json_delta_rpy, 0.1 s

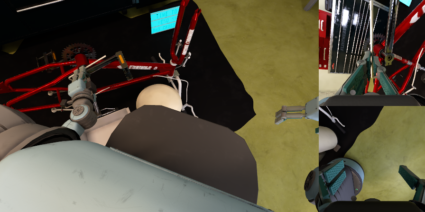R 429 -354 629, 0 0 -100, 0 -100 0, 120. L 350 451 645, 74 63 -26, 0 -38 -93, 5. Camera 78 22 1192, 40 15 -90, 35 -94 0

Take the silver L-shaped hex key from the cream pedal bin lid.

{"left": {"position": {"x": 3.5, "y": 2.3, "z": 0.4}, "rotation": {"roll": -0.7, "pitch": 0.3, "yaw": 0.0}, "grip": 0.00}}
